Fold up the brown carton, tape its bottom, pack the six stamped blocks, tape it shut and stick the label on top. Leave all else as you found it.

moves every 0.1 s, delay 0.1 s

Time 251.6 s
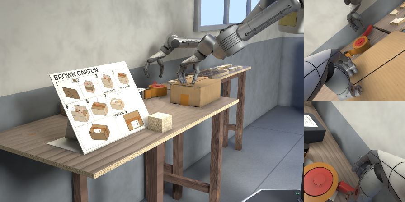C513 R505589807500600500400500506054t513516634i525587635m506586635r489587632e617536796 L550584738498600502583503445034t515472633i525422635m507423635r488421631e584524635

R500499499e498488511
Re499476524
Re498468530
Re496466528
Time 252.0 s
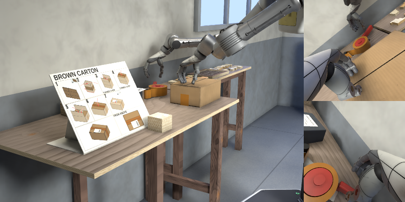C513 R505589807500600501400500506054t513516634i525587635m506586635r489587632e618532801 L550584738498600502583503445034t515473633i525422635m507423635r488421631e584524635

Re493464524
Re491463520
Re489464516
Re487466512
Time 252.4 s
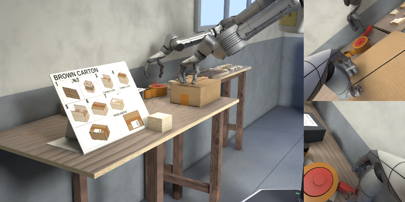C513 R505589807500600501400500506054t513516634i525587635m506586635r489587632e616517811 L550584738498600502583503445034t515473633i525422635m507423635r488421631e584524635

Re485466509
Re484467506
Re483471502
Re482472499
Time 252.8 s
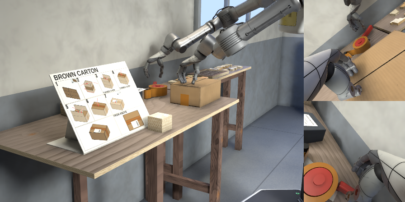C513 R505589807500600501400500506054t513516634i525587635m506586635r489587632e611503816 L550584738498600502583503445034t515472633i525422635m507423635r488421631e584524635

Re482474497
Re483477496
Re485481495
Re484482493
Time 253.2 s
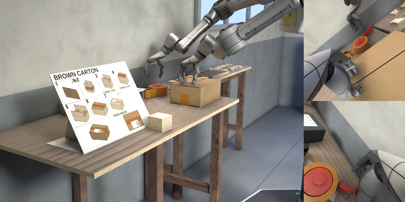C513 R505589807500600500400500506054t513516634i525587635m506586635r489587632e605491816 L550584738498600502583503445034t515472633i525422635m507423635r488421631e584524635

Re484484492
Re486487492
Re487490492
Re489494493
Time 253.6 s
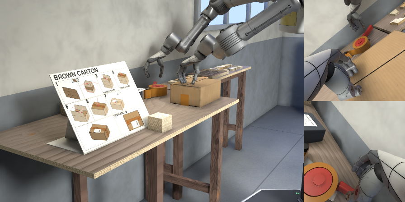C513 R505589807500600500400500506054t513516634i525587635m506586635r489587632e600484814 L550584738498600502583503445034t515472633i525422635m507423635r488421631e584524635

hold
Re493499495
hold
hold
